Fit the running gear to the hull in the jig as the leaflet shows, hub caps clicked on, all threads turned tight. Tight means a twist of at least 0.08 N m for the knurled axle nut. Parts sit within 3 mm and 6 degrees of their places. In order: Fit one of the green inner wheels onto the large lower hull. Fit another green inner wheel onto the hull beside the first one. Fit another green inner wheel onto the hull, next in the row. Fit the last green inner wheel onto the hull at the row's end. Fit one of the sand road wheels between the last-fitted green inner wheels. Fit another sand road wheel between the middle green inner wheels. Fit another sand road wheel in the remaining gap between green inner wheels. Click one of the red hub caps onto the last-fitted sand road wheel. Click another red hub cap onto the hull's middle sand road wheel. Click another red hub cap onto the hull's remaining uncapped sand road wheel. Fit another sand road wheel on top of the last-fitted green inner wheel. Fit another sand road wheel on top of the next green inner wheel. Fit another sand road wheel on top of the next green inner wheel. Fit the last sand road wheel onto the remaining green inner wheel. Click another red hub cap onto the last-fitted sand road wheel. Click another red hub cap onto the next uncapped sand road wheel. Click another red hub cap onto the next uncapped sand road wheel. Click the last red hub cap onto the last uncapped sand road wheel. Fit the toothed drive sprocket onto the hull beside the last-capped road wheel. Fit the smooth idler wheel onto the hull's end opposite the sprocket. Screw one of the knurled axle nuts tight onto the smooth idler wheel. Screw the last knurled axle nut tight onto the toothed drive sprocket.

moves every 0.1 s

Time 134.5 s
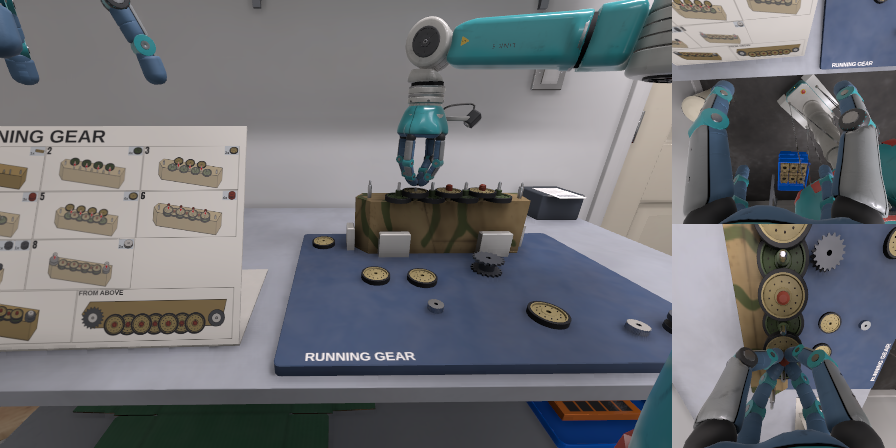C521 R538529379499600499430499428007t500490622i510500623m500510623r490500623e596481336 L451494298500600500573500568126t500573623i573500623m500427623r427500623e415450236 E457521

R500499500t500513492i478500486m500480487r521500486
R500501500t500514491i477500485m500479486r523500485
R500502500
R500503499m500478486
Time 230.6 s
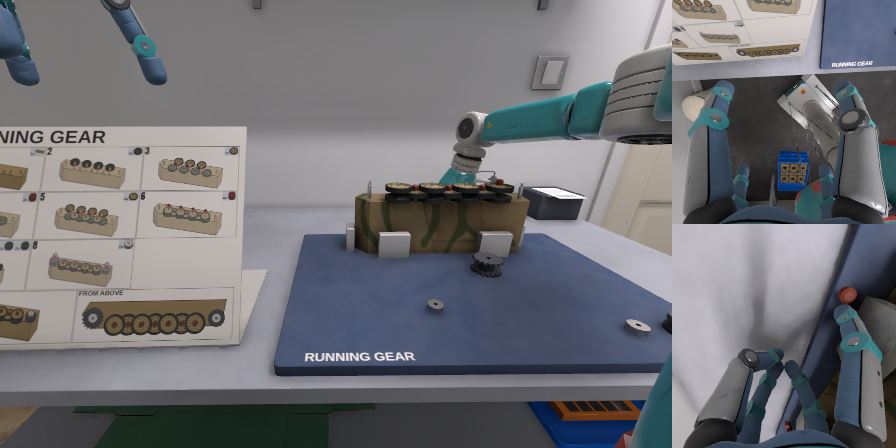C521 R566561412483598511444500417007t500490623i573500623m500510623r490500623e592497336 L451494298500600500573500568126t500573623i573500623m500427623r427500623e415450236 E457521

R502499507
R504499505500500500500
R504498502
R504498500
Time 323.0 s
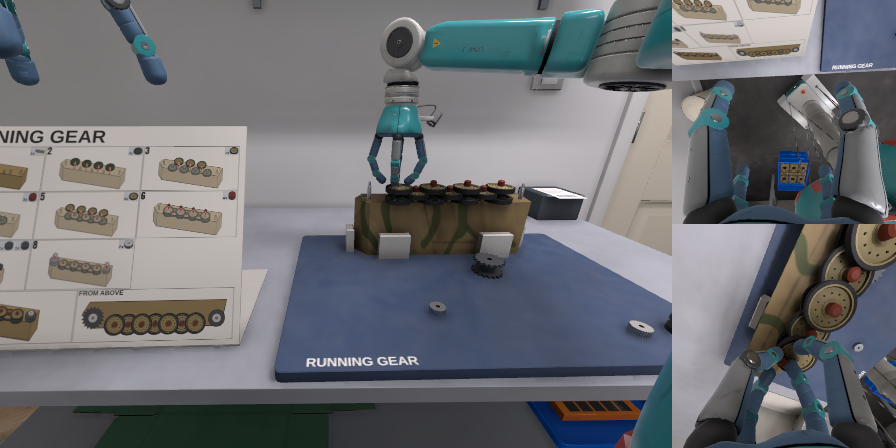C521 R528529380500600499473499404007t500489625i523500623m500510624r477500623e588482340 L451494298500600500573500568126t500573623i573500623m500427623r427500623e415450236 E457521

hold
hold
Rt500508495
hold
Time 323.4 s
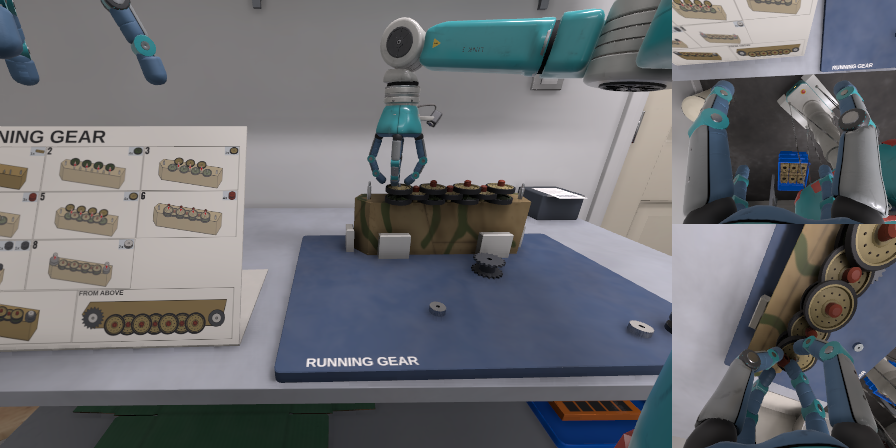C521 R528529380500600499473499404007t500490624i523500623m500510624r477500623e588482340 L451494298500600500573500568126t500573623i573500623m500427623r427500623e415450236 E457521

hold
hold
hold
hold
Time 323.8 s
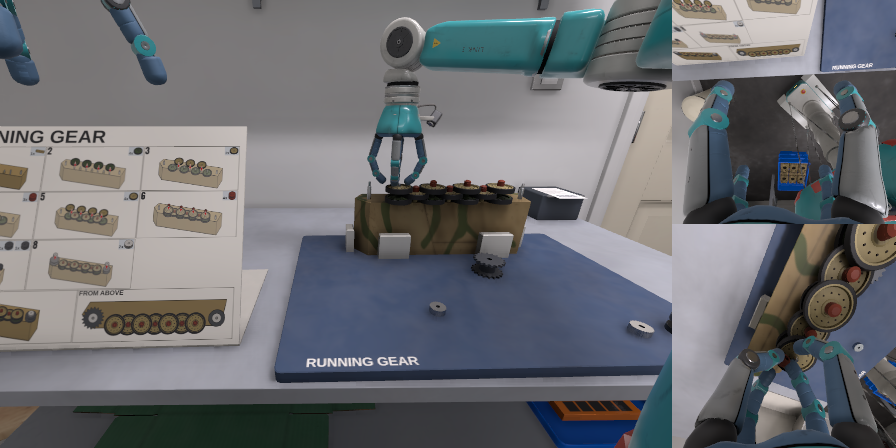C521 R528529380500600499473499404006t500491623i523500623m500511625r477500623e588482340 L451494298500600500573500568126t500573623i573500623m500427623r427500623e415450236 E457521

hold
hold
hold
hold
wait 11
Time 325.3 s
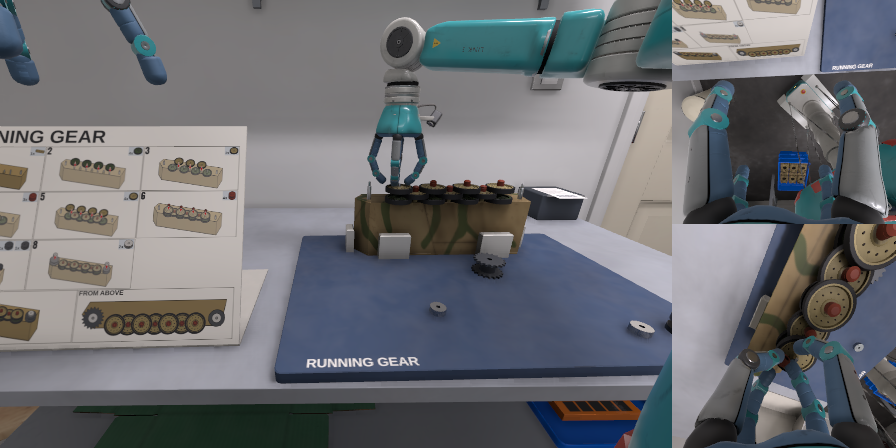C521 R528529380500600499473499404006t500491623i523500623m500511625r477500623e588482340 L451494298500600500573500568126t500573623i573500623m500427623r427500623e415450236 E457521

hold
hold
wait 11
R501499500
R501498500
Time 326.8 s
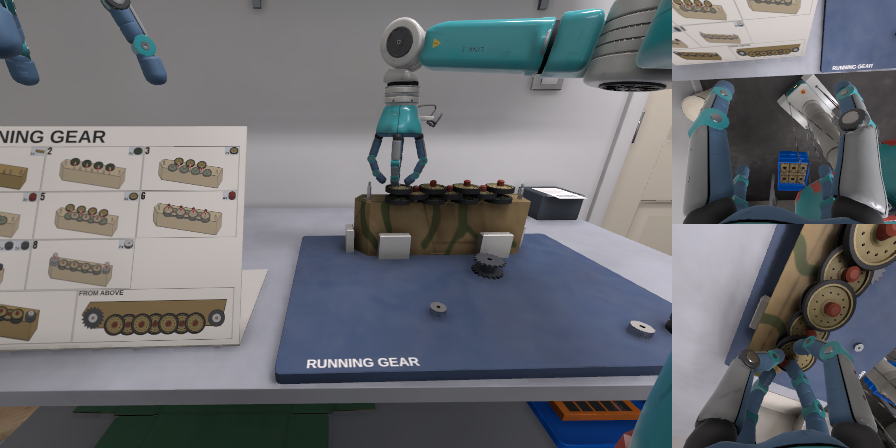C521 R528529380500600498473499404006t500492623i523500623m500511625r477500623e588482340 L451494298500600500573500568126t500573623i573500623m500427623r427500623e415450236 E457521

hold
R501497499
hold
Rt500506497
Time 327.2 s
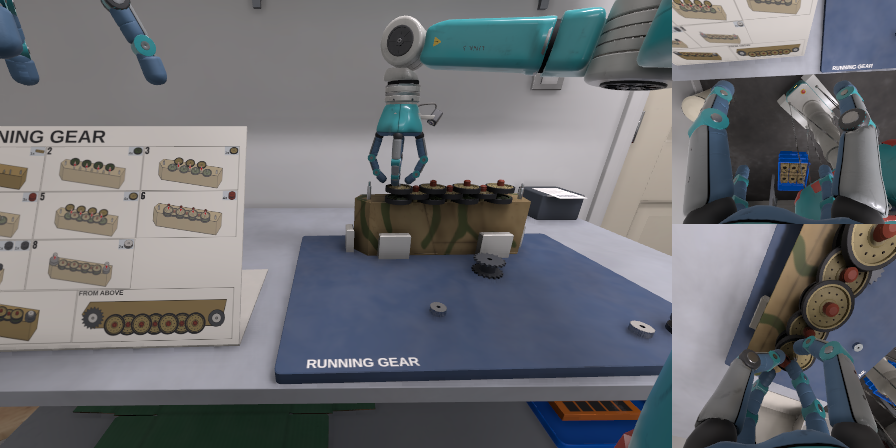C521 R528528380500600499473499404006t500492622i523500623m500512625r477500623e588482340 L451494298500600500573500568126t500573623i573500623m500427623r427500623e415450236 E457521

Rm500493497
Rt500506496
Rt500505497m500494497
Rt500501499m500498499
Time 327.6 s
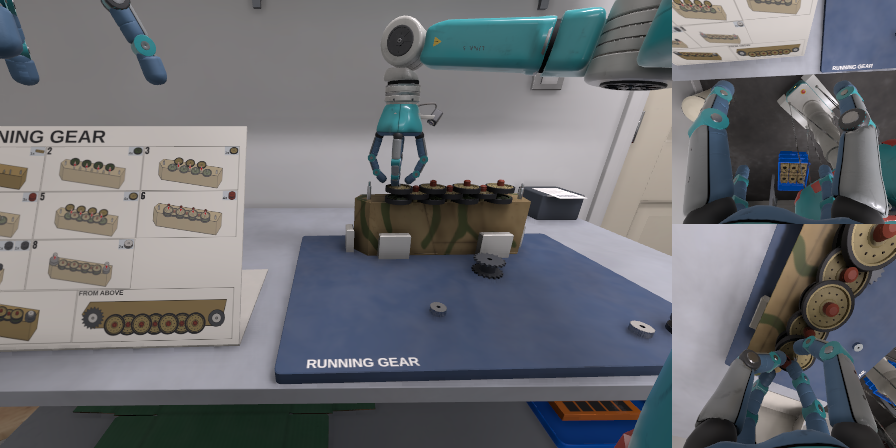C521 R528528380500600499473499404006t500494621i523500623m500513626r477500623e588482340 L451494298500600500573500568126t500573623i573500623m500427623r427500623e415450236 E457521

Rt500498501i501500500m500500499r499500500
Rt500497501i503500500m500501499r497500500
Rt500496500i504500500m500502499r496500500
Rt500496500m500503500
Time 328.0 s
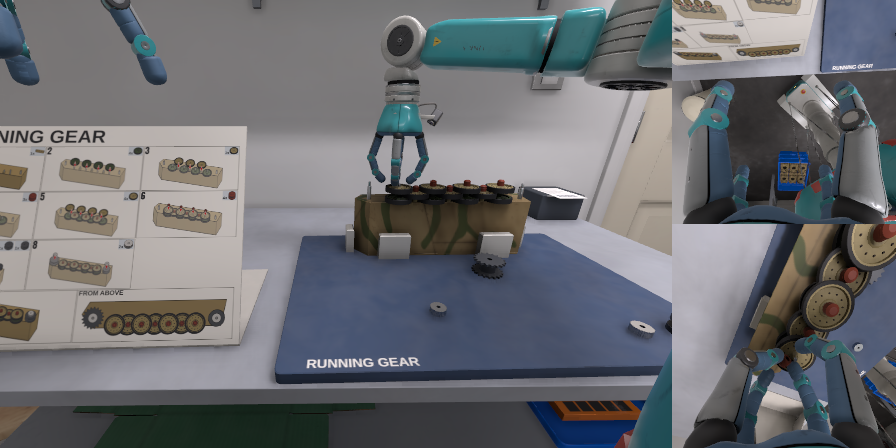C521 R528528380500600499473499404011t500490622i525500623m500515625r475500623e588482340 L451494298500600500573500568126t500573623i573500623m500427623r427500623e415450236 E457521

Rt500495500i499500500m500504500r501500500
Rt500493501i497500500m500506499r503500500
Ri495500500m500503499r506500500
Ri494500500m500502499r506500500
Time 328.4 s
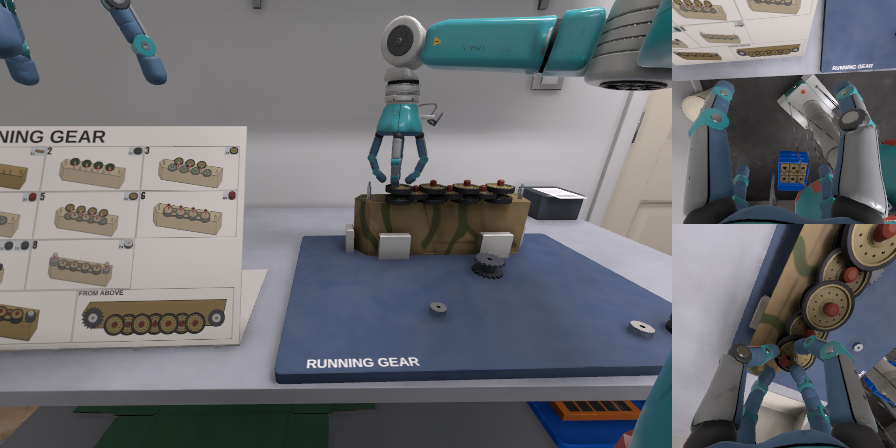C521 R528528380500600499473499404023t500483623i523500623m500519624r477500623e588482340 L451494298500600500573500568126t500573623i573500623m500427623r427500623e415450236 E457521

Rm500500499
Rt500499500
hold
R499499499
R499500499
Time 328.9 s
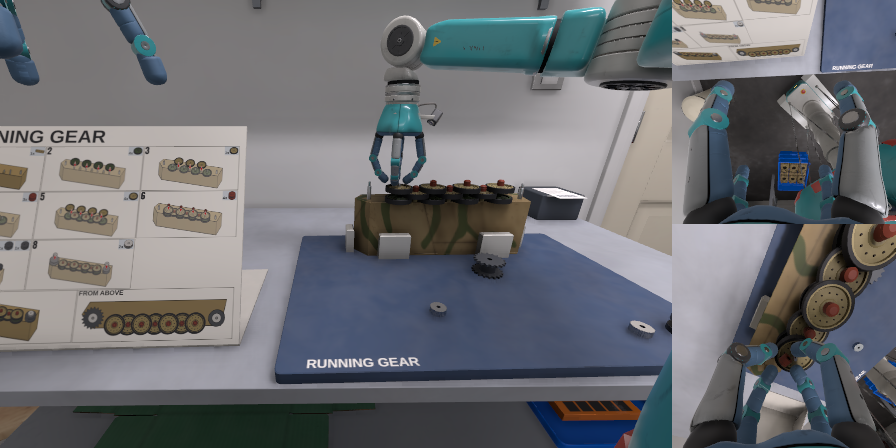C521 R528528380500600499473499404024t500481623i519500623m500519623r481500623e588482340 L451494298500600500573500568126t500573623i573500623m500427623r427500623e415450236 E457521

hold
hold
hold
Rt500505500i495500500m500495500r505500500
hold
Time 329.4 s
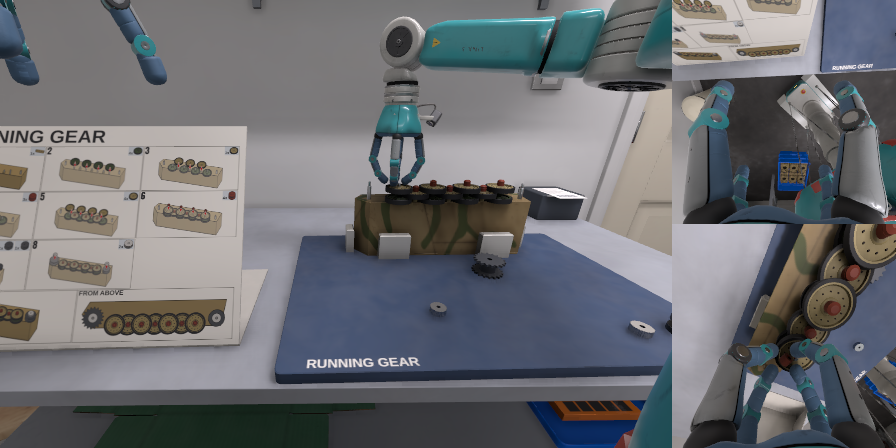C521 R528529380500600499473499404020t500484623i517500623m500517623r483500623e588482340 L451494298500600500573500568126t500573623i573500623m500427623r427500623e415450236 E457521

R500499499t500505500i495500500m500495500r505500500
Rt500505500i495500500m500494500r506500500
Rt500505500i495500500m500495500r506500500
Rt500505500i495500500m500494500r506500500
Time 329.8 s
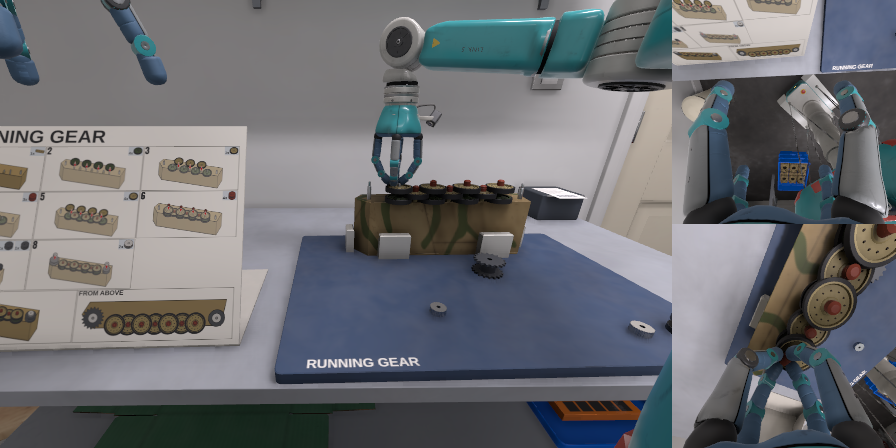C521 R527529380500600499473499404009t500489623i512500624m500512624r489500624e587482340 L451494298500600500573500568126t500573623i573500623m500427623r427500623e415450236 E457521

Rt500502500i494500500m500498500r506500500
Rt500502499i496500498m500495498r504500498
Rt500506496i491500494m500490494r510500494
Rt500510494i486500491m500485491r515500490
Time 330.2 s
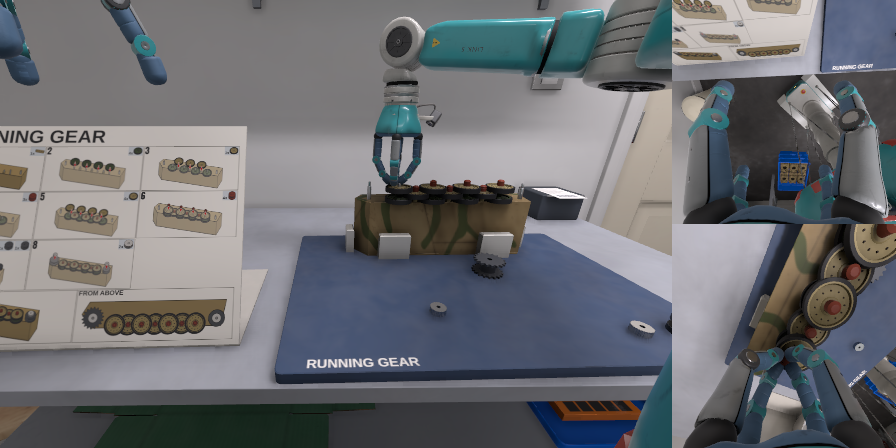C521 R527529380500600499473499404007t500490623i510500623m500510623r490500624e587482340 L451494298500600500573500568126t500573623i573500623m500427623r427500623e415450236 E457521

Rt500511494i485500491m500484491r516500490
Ri486500492m500485491
hold
hold
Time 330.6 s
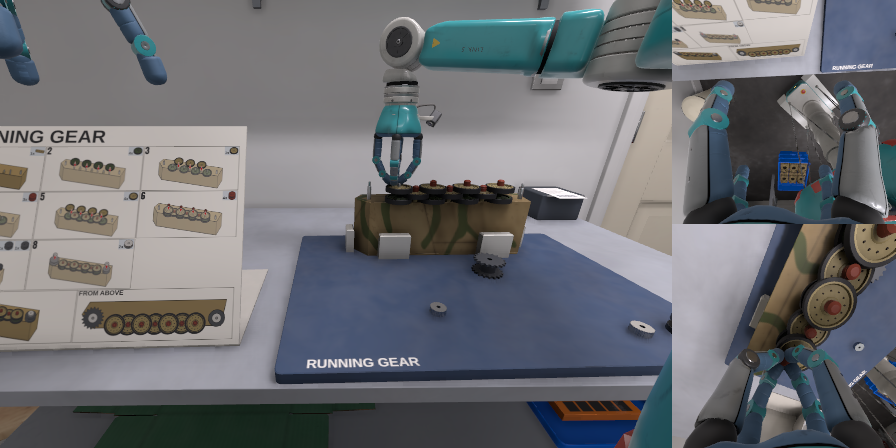C521 R527529380500600499473499404006t500491623i510500623m500510623r490500623e587482340 L451494298500600500573500568126t500573623i573500623m500427623r427500623e415450236 E457521

hold
hold
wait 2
R501495499
R501490498
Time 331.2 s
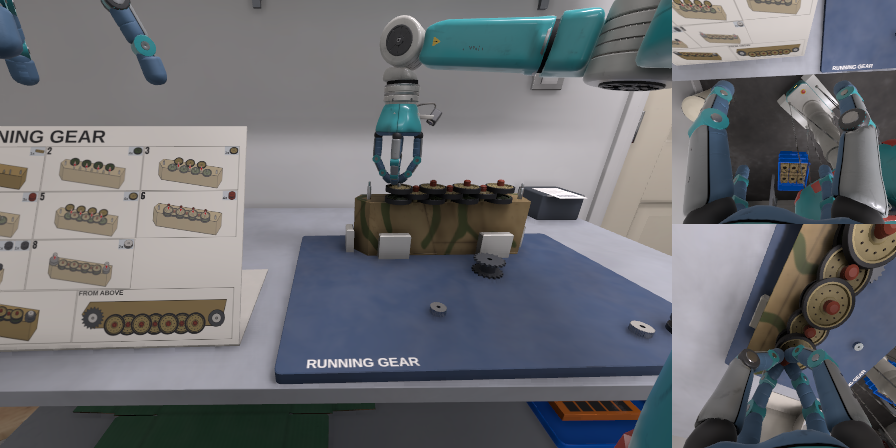C520 R529526382500600499472499404006t500491623i510500623m500510623r490500623e589480341 L451492300500600500574500567126t500573623i573500623m500427623r427500623e414448239 E457521

R499483493
R497481484
R494490470
R492504458
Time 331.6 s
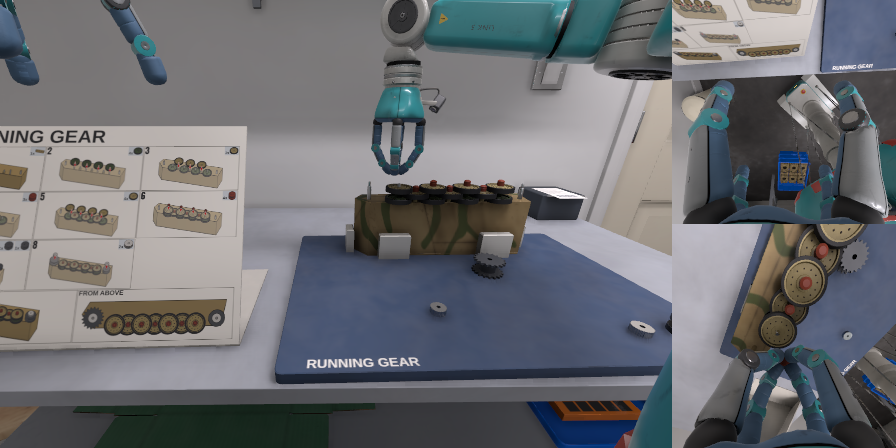C521 R526523373500600499473499404006t500491623i510500623m500510623r490500623e590479340 L451494298500600500573500568126t500573623i573500623m500427623r427500623e415450236 E457521

R493519457
R494529462500500500500
R495539473
R497545483
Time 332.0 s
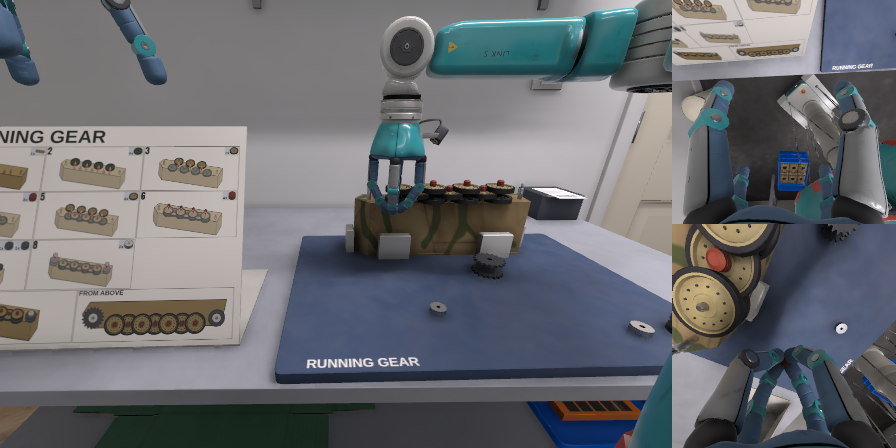C521 R523538357500600500473500404006t500491623i510500623m500510623r490500623e593483338 L451494298500600500573500568126t500573623i573500623m500427623r427500623e415450236 E457521

R499548489
R499546492
R499539495501499500500
R500530497
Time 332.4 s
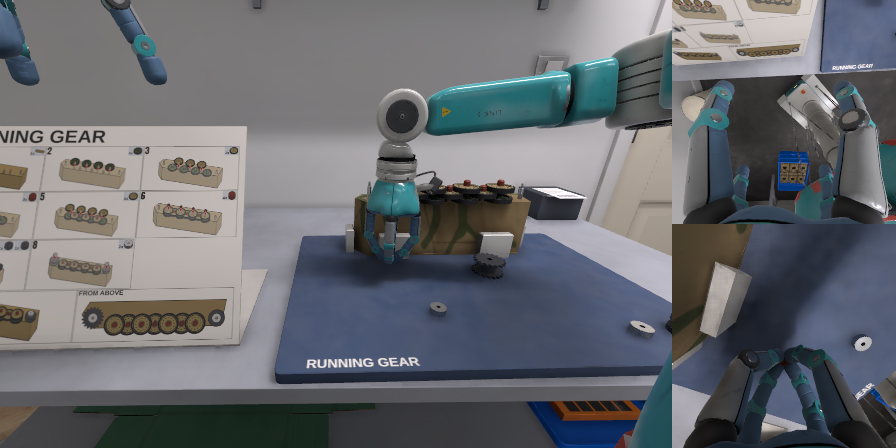C521 R522557354500600500474500403006t500491623i509500623m500510623r490500623e592493337 L451494298500600500573500568126t500573623i573500623m500427623r427500623e415450236 E457521

R501519498i487499493m499486492r516499490
R501510499
hold
R500500499
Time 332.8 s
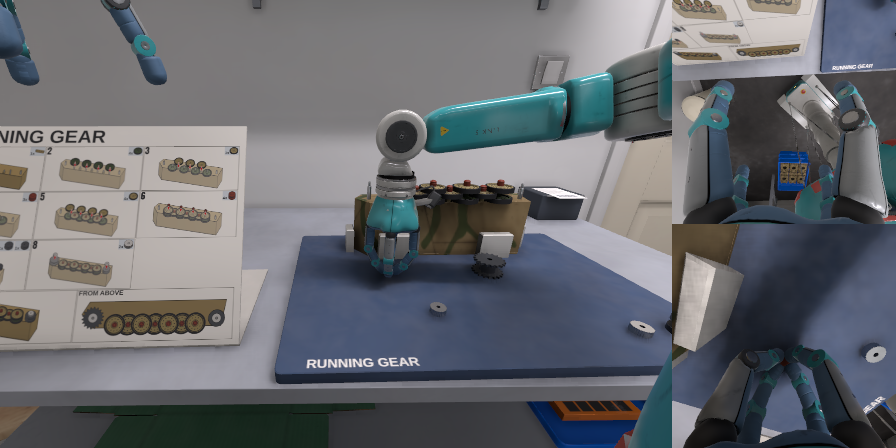C521 R522561353500600500474500403006t500491623i510500623m500510623r491500623e592496336 L451494298500600500573500568126t500573623i573500623m500427623r427500623e415450236 E457521

hold
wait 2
R500500499
R500502499
R501503500
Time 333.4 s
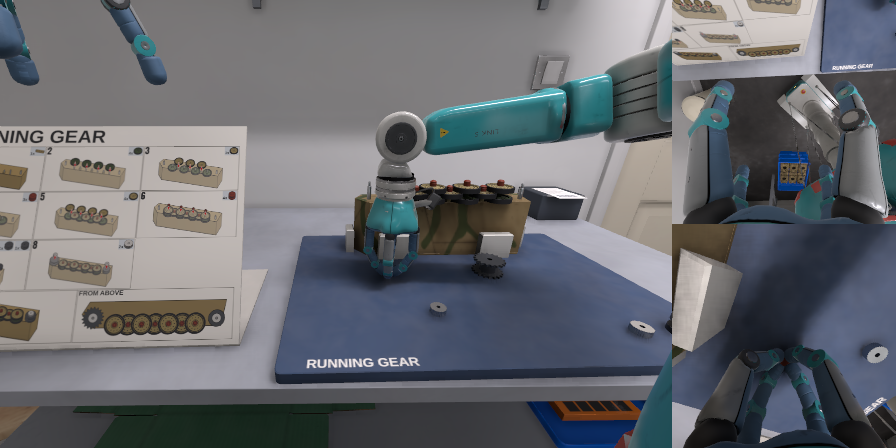C521 R522562353500600500474500403005t500491623i510500623m500510623r491500623e592496336 L451494298500600500573500568126t500573623i573500623m500427623r427500623e415450236 E457521

R501503500
R501503499
R501503499
R500503500
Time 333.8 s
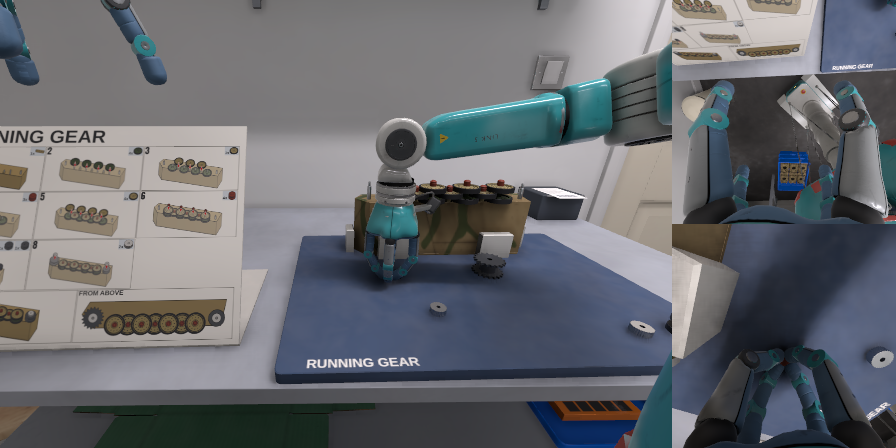C521 R522564353500600500474500403005t500491623i510500623m500510623r490500623e592497336 L451494298500600500573500568126t500573623i573500623m500427623r427500623e415450236 E457521

R500499499
R501498500
Ri487499492m499486492r516499490
Ri487499492m499486492
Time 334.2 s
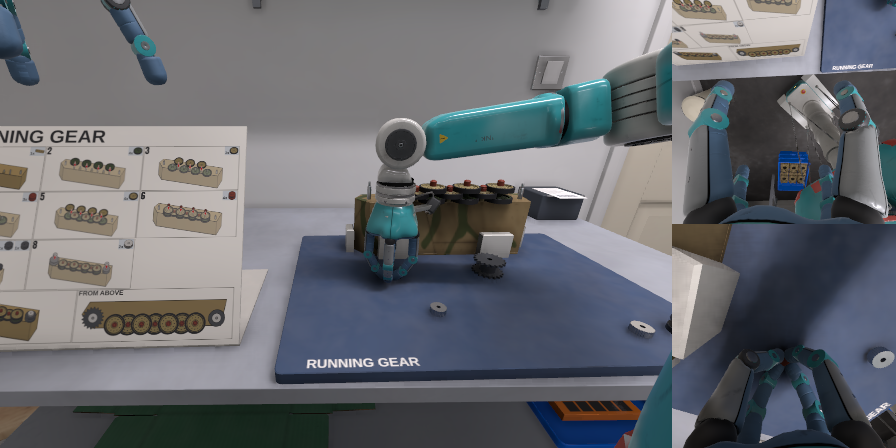C520 R524562355500600500473500404006t500491623i510500623m500510623r491500623e593495337 L451492300500600500574500567126t500573623i573500623m500427623r427500623e414448239 E457521

Ri487499492m499486492
Ri487499492m499486492r517499489
Rt500508496i489499494m499488494r514499492
Rt500503498i495500498m499495498r506500497
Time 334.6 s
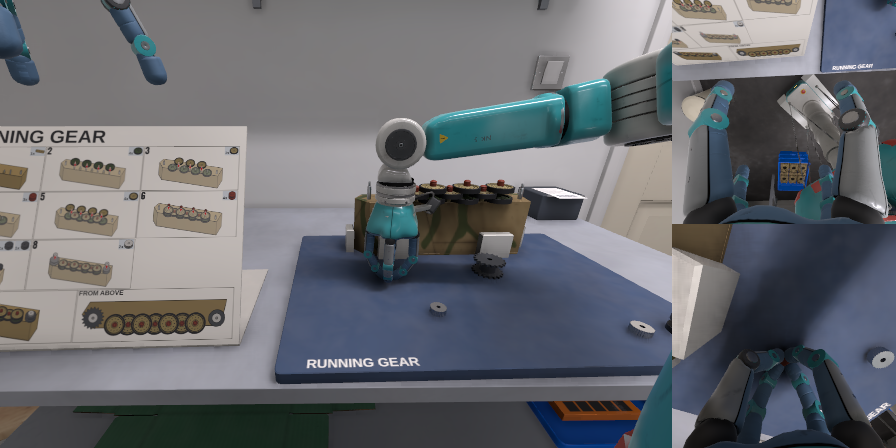C521 R522564353500600500474500403006t500491623i510500623m500510623r490500623e592497336 L451494298500600500573500568126t500573623i573500623m500427623r427500623e415450236 E457521

Rt500499500i501500500m500501500r499500500
Rt500498500i502500500m500502500r498500500
Rt500497500i503500500m500503500r497500500
Rt500496500i504500500m500504500r496500500
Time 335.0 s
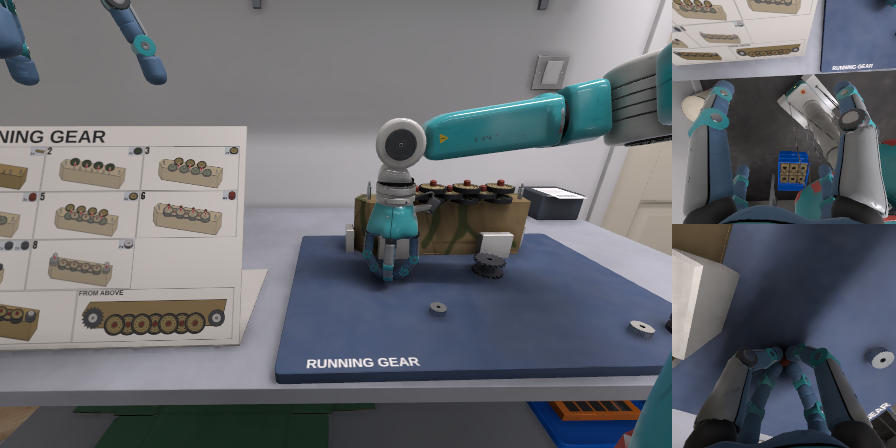C521 R522564353500600500474500403012t500488623i512500623m500513623r488500624e592497336 L451494298500600500573500568126t500573623i573500623m500427623r427500623e415450236 E457521

R500499499t500493500i507500500m500508500r493500500
Rt500494500m500506500
hold
Rt500498500m500501500
hold
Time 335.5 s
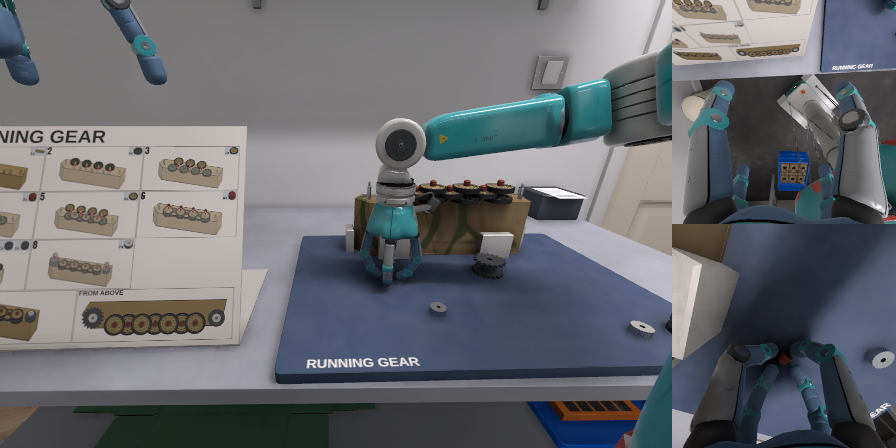C521 R522564353500600500474500403025t500481623i519500623m500519623r481500624e592497336 L451494298500600500573500568126t500573623i573500623m500427623r427500623e415450236 E457521

hold
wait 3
R500494500
R500489500
R501488499
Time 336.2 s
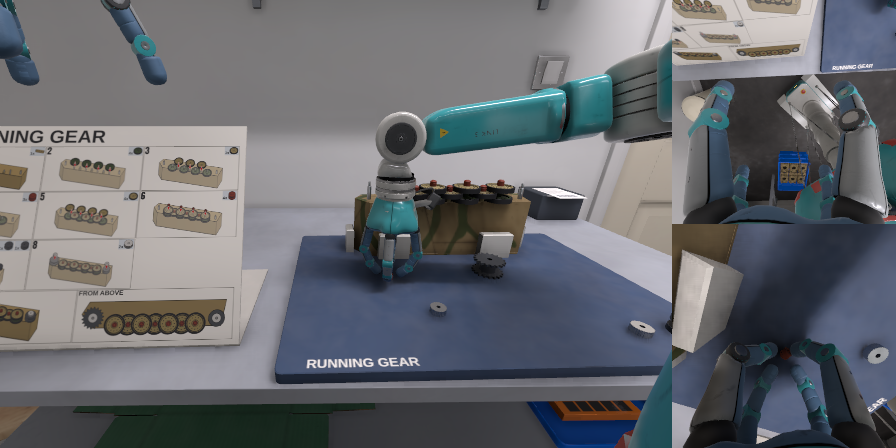C521 R522562353500600500474500403025t500481623i519500623m500519623r481500624e592496336 L451494298500600500573500568126t500573623i573500623m500427623r427500623e415450236 E457521

R501489499
R500493500
R500496500
hold
hold
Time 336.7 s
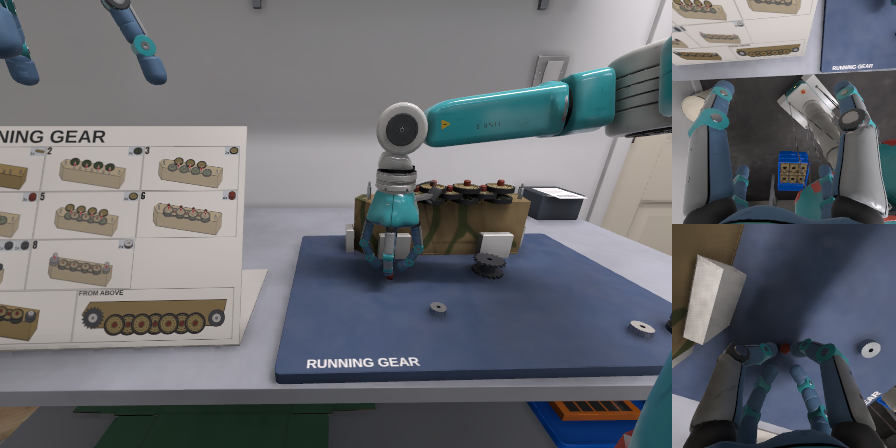C521 R522559353500600500474500403025t500481623i519500623m500519623r481500624e592495337 L451494298500600500573500568126t500573623i573500623m500427623r427500623e415450236 E457521

R501487499
R500476499
R500471499
R500471499
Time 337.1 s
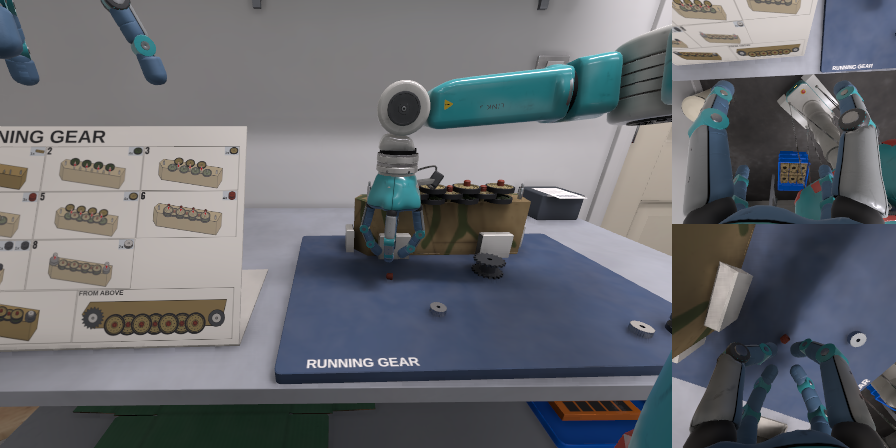C521 R522551353500600500474500403025t500481623i519500623m500519623r481500624e593491337 L451494297500600500573500568126t500573623i573500623m500427623r427500623e415450236 E457521

R500470500
R501471500
R501471500
R500471499
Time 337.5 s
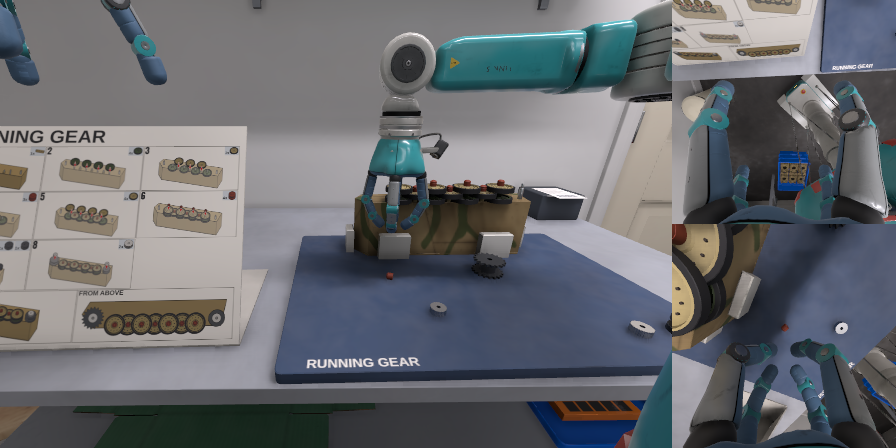C521 R522539353500600500474500403025t500481623i519500623m500519623r481500624e593485337 L451494298500600500573500568126t500573623i573500623m500427623r427500623e415450236 E457521

R500471499
R500473499
R501484499
R501494500
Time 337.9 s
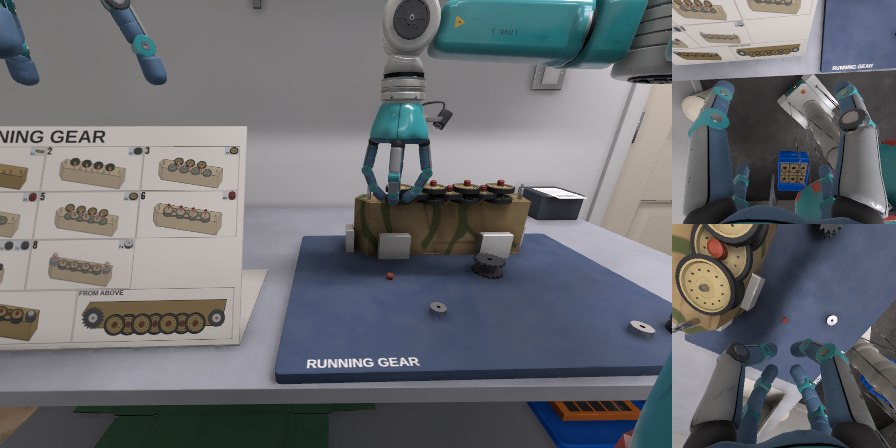C521 R522529353500600500474500403025t500481623i519500623m500519623r481500624e593481338 L451494298500600500573500568126t500573623i573500623m500427623r427500623e415450236 E457521

hold
hold
R500499499t500496499i497500500m500497500r503500500
Rt500493501
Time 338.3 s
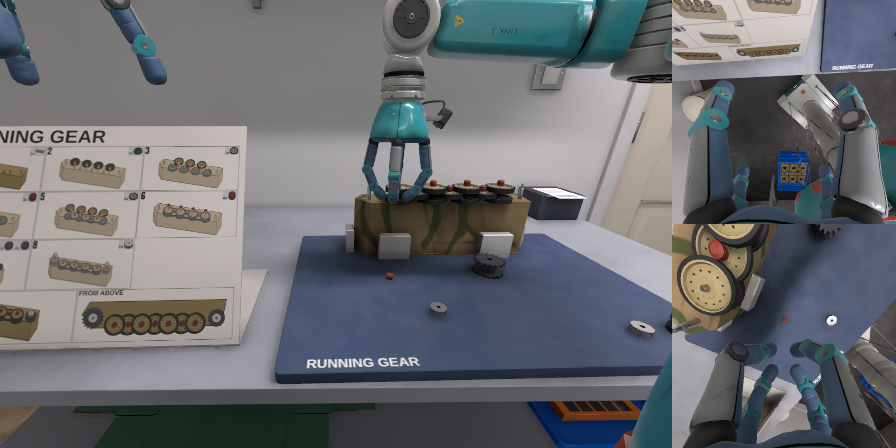C521 R522529353500600500474500403026t500479623i518500623m500518624r482500624e593481338 L451494298500600500573500568126t500573623i573500623m500427623r427500623e415450236 E457521

Rt500490502
Rt500490502i497500500m500497500r503500500
Rt500490502i497500500m500497500r503500500
Rt500490501
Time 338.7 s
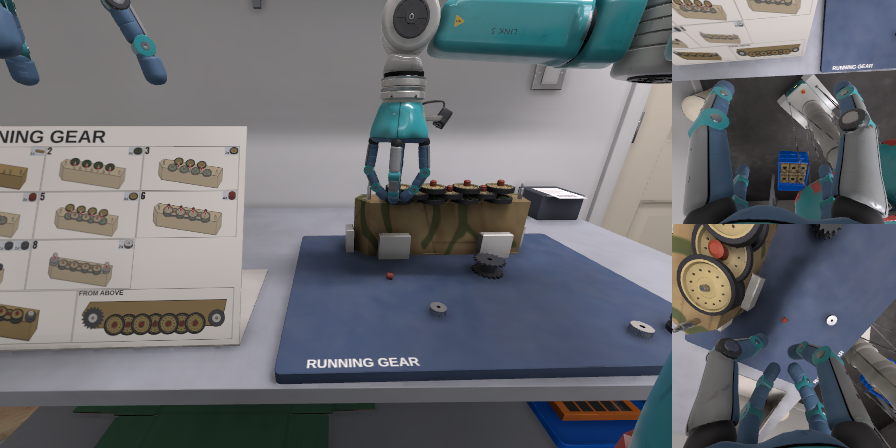C521 R522529353500600500474500403035t500466625i514500623m500515624r485500624e593481338 L451494298500600500573500568126t500573623i573500623m500427623r427500623e415450236 E457521

Rt500490501i497500500m500497500r503500500
Rt500490501i497500500m500497500r503500500
Rt500490500i497500500m500497500r504500499
Rt500490500i497500500m500497500
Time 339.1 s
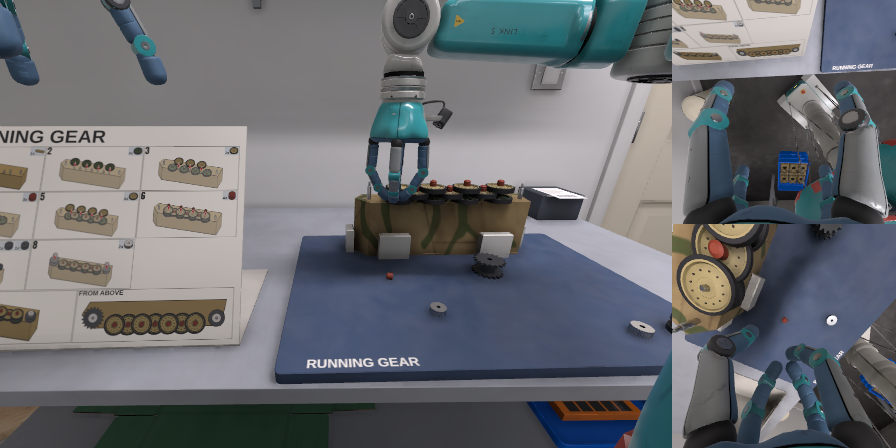C521 R522529353500600500474500403043t500455626i512500623m500512624r488500624e593481338 L451494298500600500573500568126t500573623i573500623m500427623r427500623e415450236 E457521

Rt500490499
Rt500491499
R500500499t500492498
R499506496499500500500t500493498
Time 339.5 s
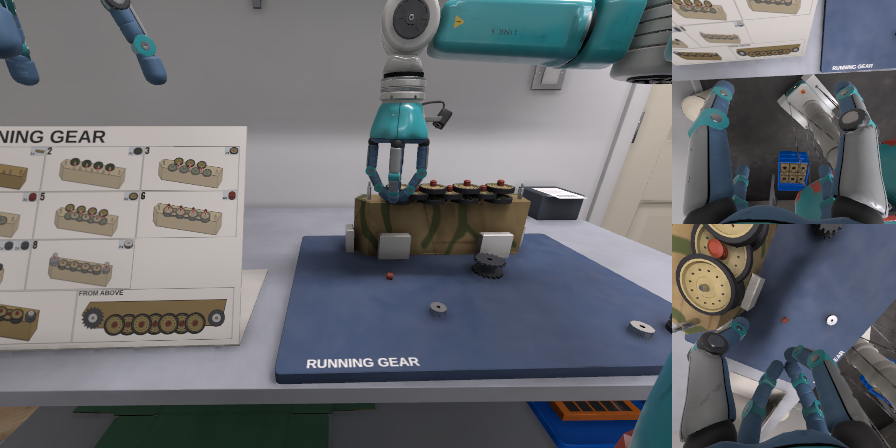C521 R522529353500600500474500403054t500442625i510500623m500510624r490500623e593481338 L451494298500600500573500568126t500573623i573500623m500427623r427500623e415450236 E457521

R497514491498500500500t500495498
R495523487498500501500t500497499
R493529484497499501500
R492531483497499501500
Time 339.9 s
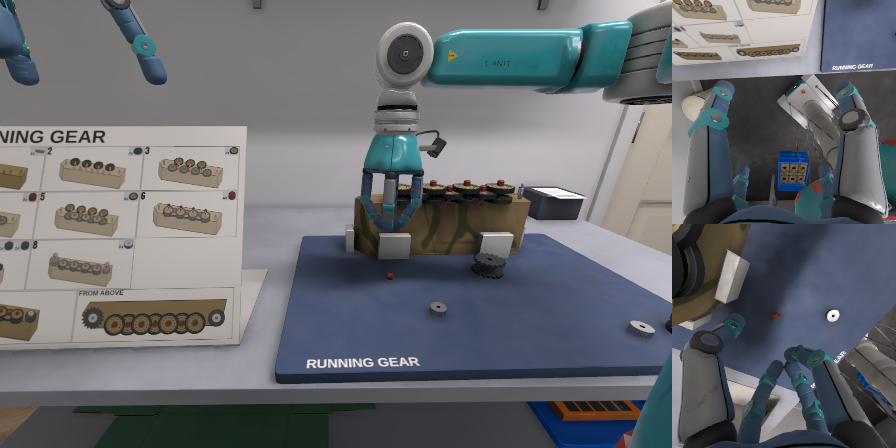C521 R519540347499600496475496403058t500439623i510500623m500510624r490500623e592486338 L451494298500600500573500568126t500573623i573500623m500427623r427500623e415450236 E457521

R492531483497499501500
R493531484497499501500
R494529485497499501500
R496522489498499501500
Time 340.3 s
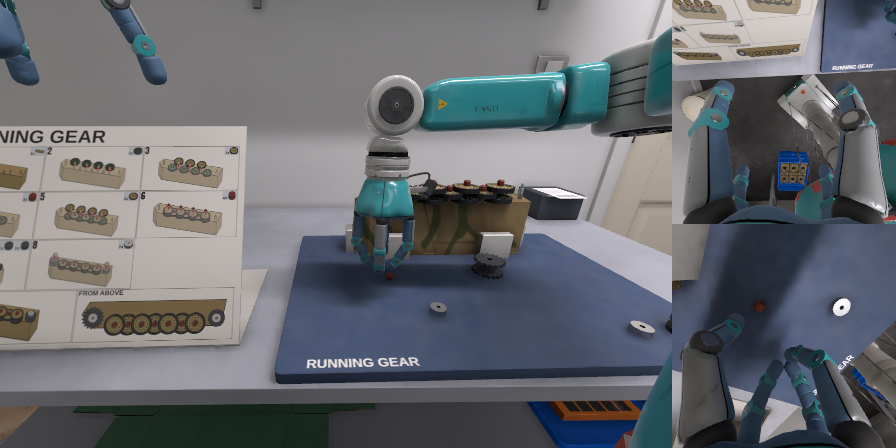C521 R516554341498600491477491403058t500439623i510500623m500510624r490500623e590495338 L451494298500600500573500568126t500573623i573500623m500427623r427500623e415450236 E457521

R497515493
R499508497499500500500
R500504499
hold
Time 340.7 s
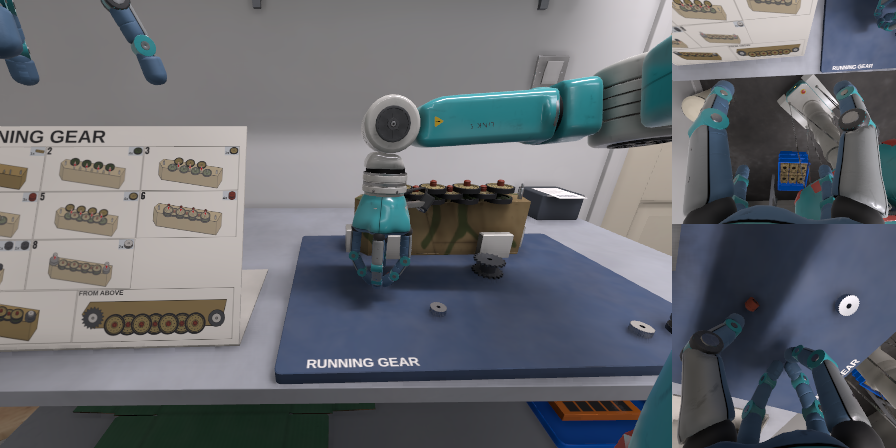C521 R516558340498599490477490403058t500439623i510500623m500510624r490500623e589498337 L451494298500600500573500568126t500573623i573500623m500427623r427500623e415450236 E457521

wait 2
R501500500
R501502501
R502503501
R501504500
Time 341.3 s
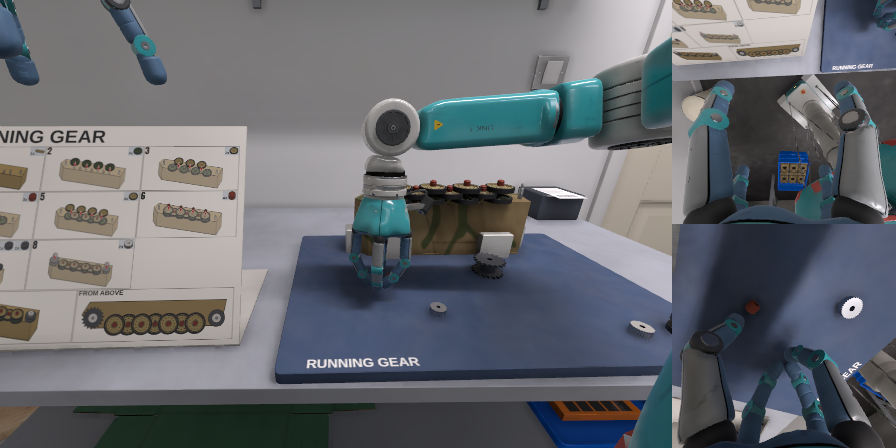C521 R516559340498599490477490403058t500439623i510500623m500510624r490500623e589499337 L451494298500600500573500568126t500573623i573500623m500427623r427500623e415450236 E457521

R501504500
R501504499
R500503499
R500503499
